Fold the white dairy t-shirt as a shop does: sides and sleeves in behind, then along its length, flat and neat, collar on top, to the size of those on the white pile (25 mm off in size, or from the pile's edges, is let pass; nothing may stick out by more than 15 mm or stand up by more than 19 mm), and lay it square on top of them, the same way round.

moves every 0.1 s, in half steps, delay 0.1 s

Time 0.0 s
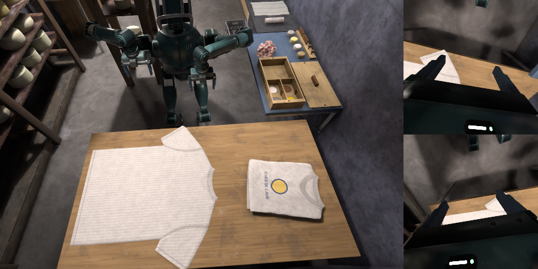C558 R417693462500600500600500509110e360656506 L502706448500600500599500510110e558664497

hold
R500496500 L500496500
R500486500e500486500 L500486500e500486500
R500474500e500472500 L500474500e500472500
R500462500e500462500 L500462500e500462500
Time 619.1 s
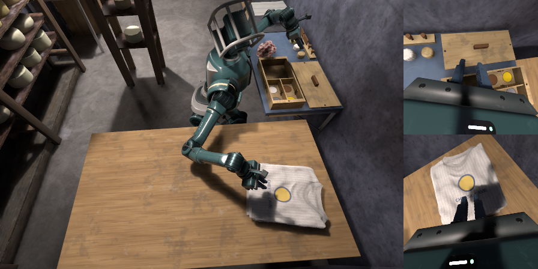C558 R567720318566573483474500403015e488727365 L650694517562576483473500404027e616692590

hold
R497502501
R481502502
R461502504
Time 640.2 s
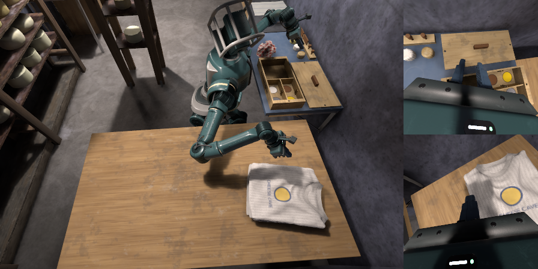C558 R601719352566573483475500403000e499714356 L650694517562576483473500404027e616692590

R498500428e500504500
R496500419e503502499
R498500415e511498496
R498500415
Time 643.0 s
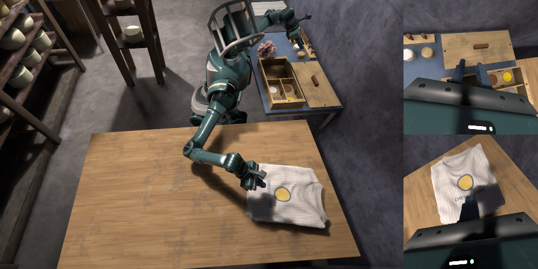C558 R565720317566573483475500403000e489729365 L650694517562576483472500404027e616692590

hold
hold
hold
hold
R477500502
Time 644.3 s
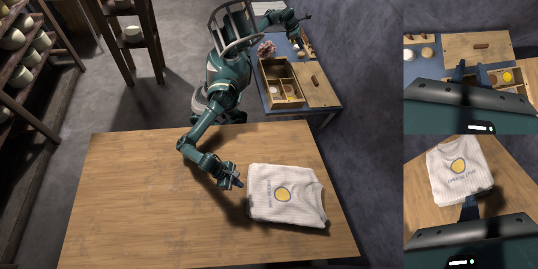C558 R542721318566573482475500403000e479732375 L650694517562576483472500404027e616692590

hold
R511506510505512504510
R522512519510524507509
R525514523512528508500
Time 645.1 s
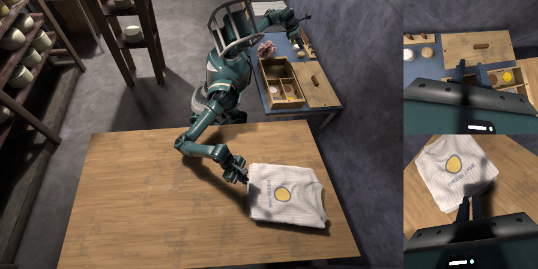C558 R549726324554580474448507415009e477731376 L650694517562576483473500404027e616692590

R525514523511528510503e507486486
R525514523511528510500
R525514523514530509500
R525514523512530508500
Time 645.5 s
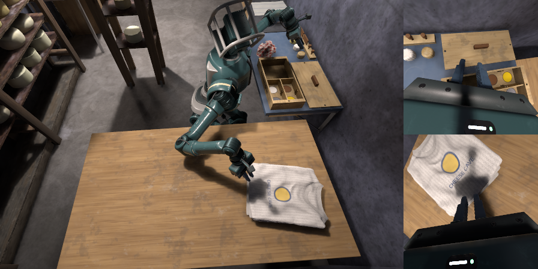C558 R555729330542586471431509429015e479727372 L650694517562576483473500404027e616692590

R526514524512528508505
R525514523512528508500
R524514525512528508500e516464476
R526514525512528508500
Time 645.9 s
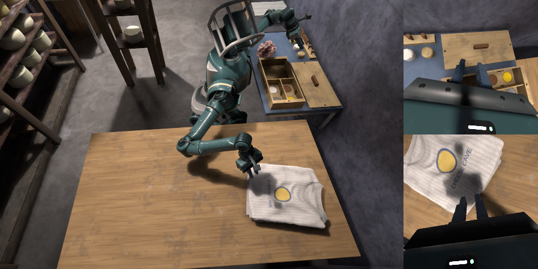C558 R560732335530591470416510446020e482722367 L650694517562576483473500404027e616692590

R526514524512530508505
R526514524512530508500
R525514523512528508503
R525514523514528509500
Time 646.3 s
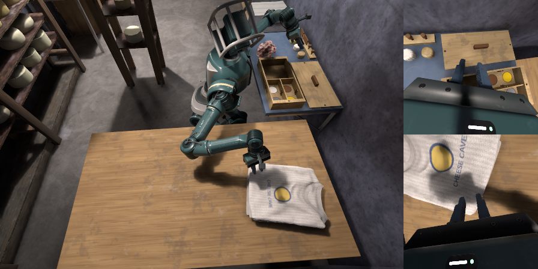C558 R566735340518595473406508467028e488714362 L650694517562576483473500404027e616692590

R525514523512528508500
R525514523512528508500
R526514524512530508505
R526514524512530508500
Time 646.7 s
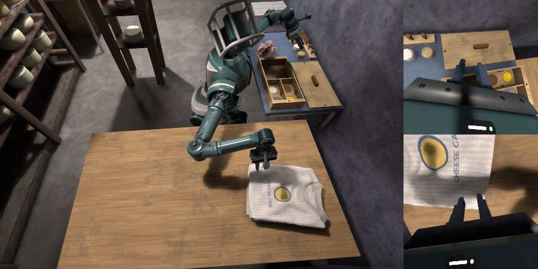C558 R571738345507598479401504489032e496709356 L650694517562576483473500404027e616692590

R523514522512526508500
R514508513506516505500
hold
hold
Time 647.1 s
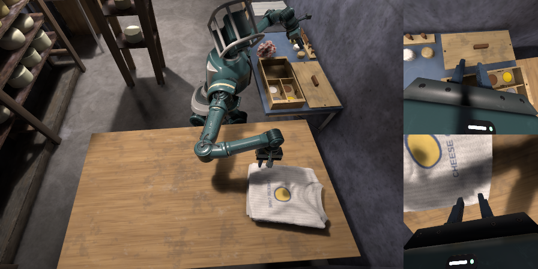C558 R575740348499599485400500505033e504705353 L650694517562576483473500404027e616692590

hold
R508528515
R515554529
R512558521
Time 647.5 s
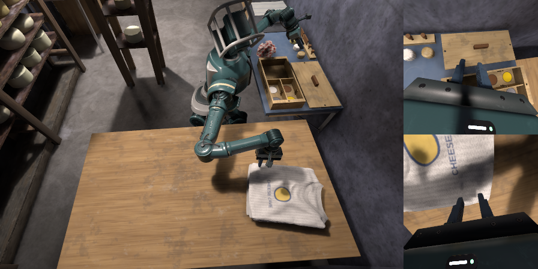C558 R576744351499599485400500505033e504705353 L650694517562576483473500404027e616692590

R506550507
R499534502
R500520500
hold
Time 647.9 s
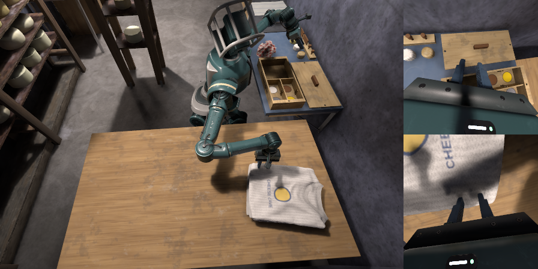C558 R577753352499599484400500505033e504705353 L650694517562576483473500404027e616692590

hold
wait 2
R500480500
R503458499
R521456497
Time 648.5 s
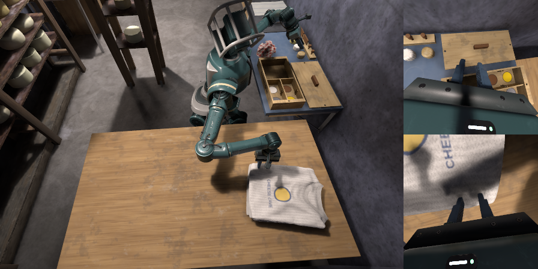C558 R577752352499599484400500505033e504705353 L650694517562576483473500404027e616692590

R540468495
R550474493
R553478492
R558492494
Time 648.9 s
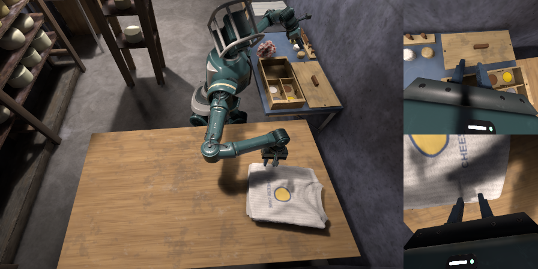C558 R585744351499599485400500505033e513702351 L650694517562576483473500404027e616692590

R560506495e555478495
R539508496e534482498
R514502498
hold
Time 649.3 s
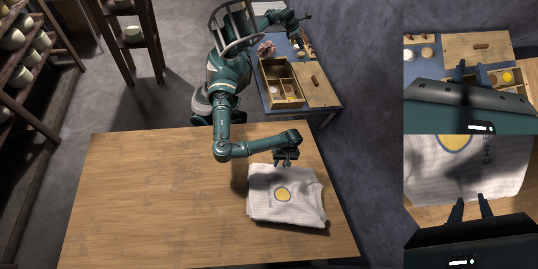C558 R596744350499599485400499505033e523698350 L650694517562576483473500404027e615692590

hold
R496526498
R495548496
R497542496
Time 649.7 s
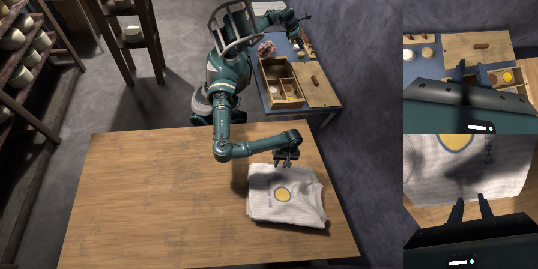C558 R596746350499599484400500505033e523698350 L650694517562576483473500404027e616692590

R499524497
R498516499
R499516497
hold
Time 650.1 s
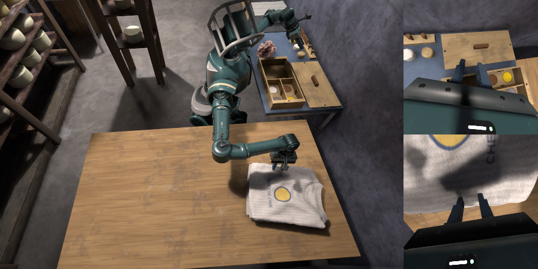C558 R595753349499599485400500505033e522700350 L650694517562576483473500404027e616692590

R500504496
hold
R500504496
hold
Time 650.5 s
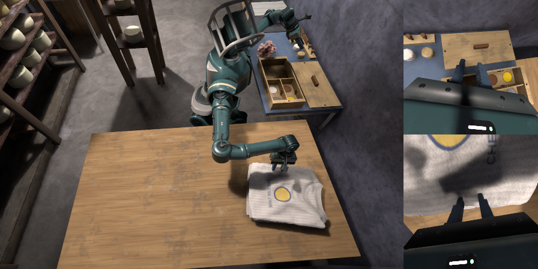C558 R595754349499599485400500505033e522700350 L650694517562576482473500404027e616692590

hold
R499502497
hold
R499498497
R499478497
R505458498
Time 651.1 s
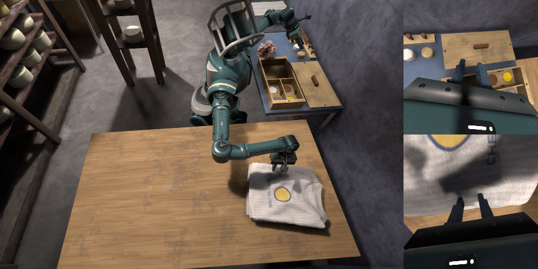C558 R595753348499599485400500505033e522700350 L650694517562576483473500404027e616692590

R532460498
R561472498
R572480497
R572484497
